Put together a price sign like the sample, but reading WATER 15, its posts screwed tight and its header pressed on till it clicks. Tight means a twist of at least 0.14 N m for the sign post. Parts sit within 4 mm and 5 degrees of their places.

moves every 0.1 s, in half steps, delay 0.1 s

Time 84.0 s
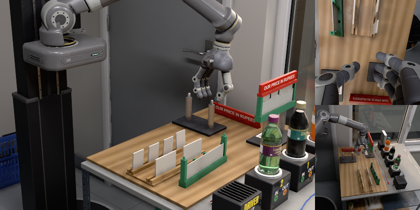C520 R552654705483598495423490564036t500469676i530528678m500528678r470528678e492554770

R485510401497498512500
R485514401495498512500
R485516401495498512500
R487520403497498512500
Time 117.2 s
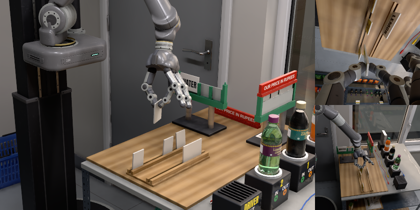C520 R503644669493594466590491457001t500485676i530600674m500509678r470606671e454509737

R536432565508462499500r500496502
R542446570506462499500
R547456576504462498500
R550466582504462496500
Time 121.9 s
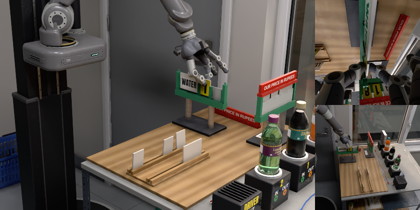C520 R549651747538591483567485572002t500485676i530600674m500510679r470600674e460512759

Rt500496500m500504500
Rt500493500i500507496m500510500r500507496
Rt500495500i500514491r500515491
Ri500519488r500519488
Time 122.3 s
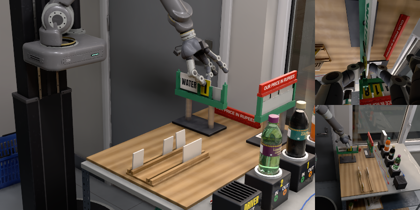C520 R549651747538591483567485572010t500481676i530601673m500514679r470601673e460512759

Ri500516489r500516489
Ri500511492r500510492
R500490500i500506495r500506495
R500470500
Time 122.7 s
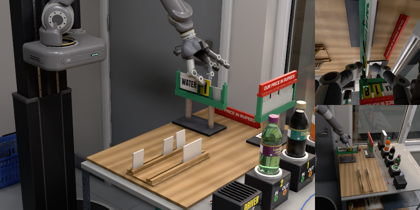C520 R549651747538591483567485572020t500478676i530621660m500521679r470621660e460512759

R495454494502506500500i500502498r500502498
R490448483504514502500
R482460461506526503500t500499500
R472480434508542503500r500504497
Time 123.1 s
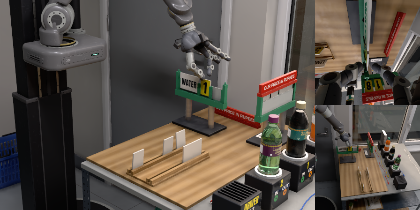C520 R548643745537591482571484569020t500478676i530624657m500521679r470622659e454508755

R465498419508552503500
R460510415509558505500t500499500r500503497
R460520415506562503500e516510503
R462528415504566502500
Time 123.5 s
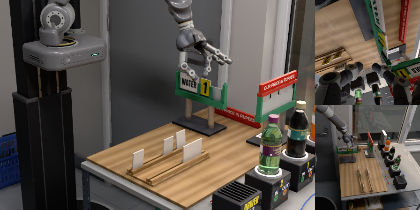C520 R541641728527593476592483536021t500477676i530624657m500521679r470625657e452507751

R465532419502566500500
R465538419498566498500
R465544423496562498500
R468548431494558497500
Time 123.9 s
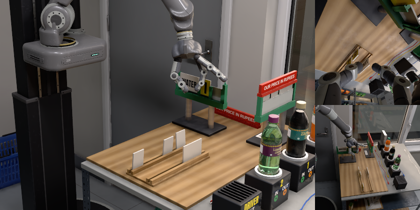C520 R532648709512594468597482486021t500476676i530624657m500521679r470625657e459511753

R473550440494554497500
R477552450494546497500
R483550463492536497500
R490546475492528497500
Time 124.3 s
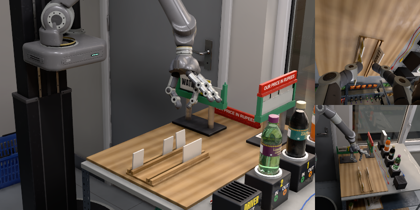C520 R525660695499592462582479447021t500476676i530624657m500521679r470625657e471520754

R493540485494520497500
R497534492496514496500
R500522498498510498500
hold
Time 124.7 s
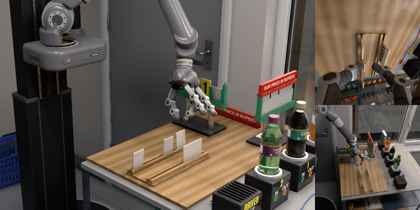C520 R524669691494591458571474435021t500476676i530624657m500521679r470625657e478528757

hold
hold
hold
R498514500
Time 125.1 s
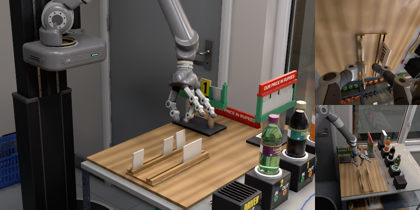C520 R524670691494591458570474434021t500476676i530624657m500521679r470625657e479529757

R498528500
R498538500500502500500
R500540500
R500538500
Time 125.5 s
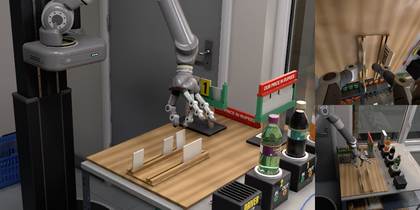C520 R523675691493591458570474433021t500476676i530624657m500521679r470625657e482533757

R500532500
R498524500
R500518500
R500510500
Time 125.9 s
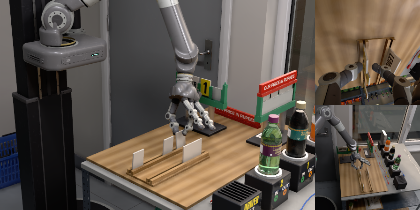C520 R523683691493591458570474433021t500476676i530624657m500521679r470625657e486539757

hold
hold
Rt500505500m500494500
hold
Rt500505500m500494500
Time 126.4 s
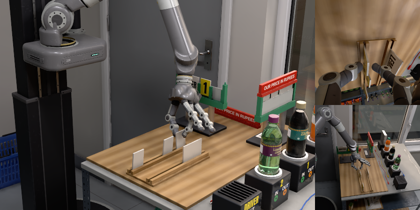C520 R523684691493591458570474433020t500477676i530624657m500520679r470625657e487539757

Rt500505500m500493499
Rt500505500m500494500
Rt500505500m500494500
Rt500505500m500495500
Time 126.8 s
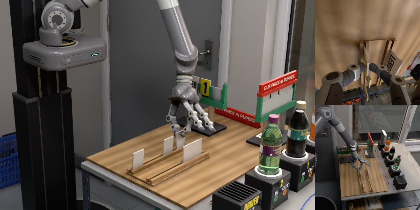C520 R523684691493591458570474433005t500483676i530624657m500512678r470625657e486539757

Rt500501500m500497499
Rt500503498i500497503m500493496r500497503
Rt500505498i500493506m500491496r500493506
R500498500t500506497i500493506r500493506
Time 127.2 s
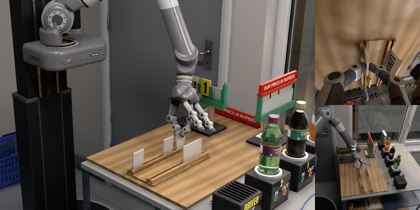C520 R523684691493591458570474433001t500485676i530623658m500509678r470624658e486539757

R500486500t500506498i500492506r500492506
R500472500i500492506r500492506
R498462500i500492506r500492506
R498460500i500492505r500492505
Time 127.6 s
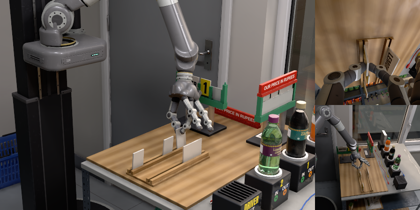C520 R523680692493591458570474433001t500485676i530614666m500509678r470614666e485537757

R500464500i500492505r500492505
R500474500
R500486500i500494503r500494503
hold
